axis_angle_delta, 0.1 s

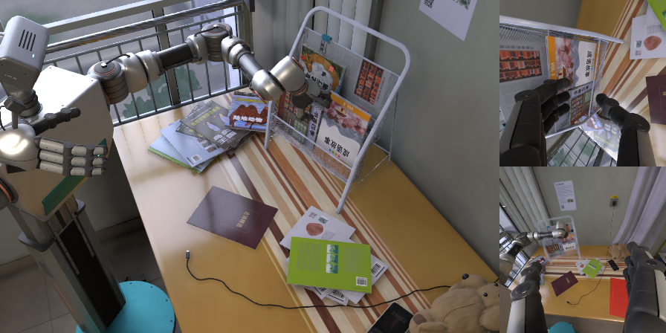R 420 -145 856, 50 80 -33, 85 -53 -3, 126, tips 0 -75 145, 23 74 147, 0 74 147, -23 74 147. L 614 558 451, 20 49 -85, -32 -78 -53, 40, tips 0 30 145, 23 -28 147, 0 -28 147, -23 -28 146. Base. Camera 1005 -575 1444, -34 60 -72, 89 45 -4

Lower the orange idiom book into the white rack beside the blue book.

done
